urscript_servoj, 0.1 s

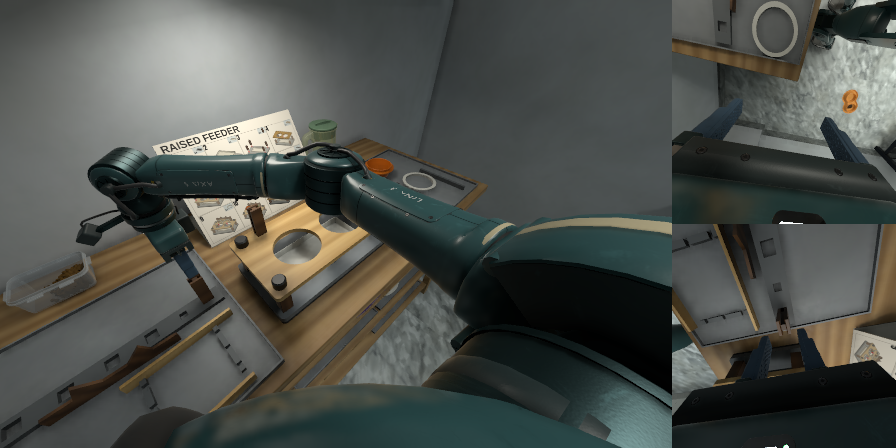R joints 83 1 -83 62 -100 93 -43, 526 31 143, 0 -1 -100, 98 22 0, 37. L joints 110 104 -81 131 106 -114 131, 242 413 278, 1 0 -100, -98 -18 -1, 110. Torso joints 400. Base. Head -34 42. Camera 99 -47 534, 62 -41 -67, -56 -83 0
servoj([1.4503, 0.0250, -1.4492, 1.0834, -1.7419, 1.6251, -0.7429]) # right
rq_move(169) # right
servoj([1.9202, 1.8131, -1.4179, 2.2942, 1.8438, -1.9851, 2.2804]) # left
rq_move(0) # left
set_torso([0.400])
set_base([0.000, 0.000, 0.0000])
set_head([-0.5904, 0.7328])

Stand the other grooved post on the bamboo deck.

servoj([1.4259, 0.0236, -1.4630, 1.0773, -1.7559, 1.5995, -0.7463]) # right
set_base([0.000, 0.000, 0.0003])
